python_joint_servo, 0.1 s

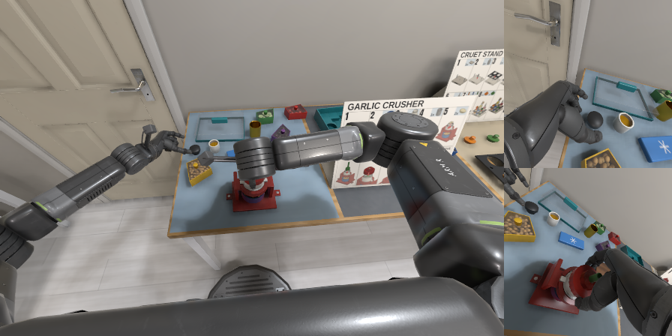R joints 76 23 -89 123 41 -106 102, 385 -38 139, 0 -4 -100, 99 -16 0, 68, tips 14 5 124, 24 87 125, 7 87 125, -10 43 56, -22 41 51. L joints 45 50 -62 88 36 -24 94, 594 212 69, 31 -70 -64, -91 -41 0, 52, tips 15 -1 124, 15 -92 126, 6 -44 74, -10 -40 66, -22 -39 60. Torso joints 376. Base. Head -5 53. Camera 66 -5 599, 59 -5 -81, -9 -100 0
right.servo_j([1.329, 0.394, -1.556, 2.148, 0.715, -1.847, 1.782])
right.gripper.move(0.068)
right.move_thumb(0.014, 0.005, 0.124)
right.move_index(0.024, 0.087, 0.125)
right.move_middle(0.007, 0.087, 0.125)
right.move_ring(-0.010, 0.043, 0.056)
right.move_little(-0.022, 0.041, 0.051)
left.servo_j([0.782, 0.870, -1.086, 1.539, 0.623, -0.419, 1.646])
left.gripper.move(0.052)
left.move_thumb(0.015, -0.001, 0.124)
left.move_index(0.015, -0.092, 0.126)
left.move_middle(0.006, -0.044, 0.074)
left.move_ring(-0.010, -0.040, 0.066)
left.move_little(-0.022, -0.039, 0.060)
torso.move(0.376)
base.move(0.000, 0.000, 0.000)
head.move(-0.087, 0.933)

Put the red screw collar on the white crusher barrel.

right.servo_j([1.367, 0.446, -1.595, 2.181, 0.717, -1.729, 1.703])
right.gripper.move(0.076)
right.move_thumb(0.015, 0.000, 0.124)
right.move_index(0.024, 0.092, 0.125)
right.move_middle(0.007, 0.093, 0.125)
right.move_ring(-0.010, 0.042, 0.057)
right.move_little(-0.021, 0.041, 0.052)
left.servo_j([0.780, 0.869, -1.085, 1.541, 0.620, -0.420, 1.648])
left.move_ring(-0.010, -0.040, 0.065)
left.move_little(-0.021, -0.039, 0.060)
